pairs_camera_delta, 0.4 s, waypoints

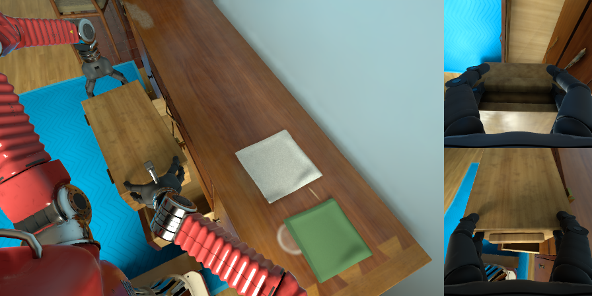R -189 81 689, -40 -23 89, 85 -45 27, 126, tips 18 -74 146, 18 74 147, -18 74 147, -18 -74 147. L -412 -198 912, 9 64 76, 85 -44 28, 95, tips 18 56 146, 18 -56 147, -18 -64 145, -18 65 145. Camera 1489, 0 -53 -85

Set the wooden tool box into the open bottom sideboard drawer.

R: position x=-9 y=+32 z=+64 rotation rx=+2.1 ry=-0.3 rz=+1.0 thumb thumb_x=+0 thumb_y=+0 thumb_z=+0 index index_x=+0 index_y=+0 index_z=+0 middle middle_x=+0 middle_y=-19 middle_z=+6 ring ring_x=+0 ring_y=+23 ring_z=+6 | L: position x=+9 y=+49 z=+57 rotation rx=-1.5 ry=+0.9 rz=+0.3 grip=-1 thumb thumb_x=+0 thumb_y=+0 thumb_z=+0 index index_x=+0 index_y=+0 index_z=+0 middle middle_x=+0 middle_y=+49 middle_z=-3 ring ring_x=+0 ring_y=-50 ring_z=-3
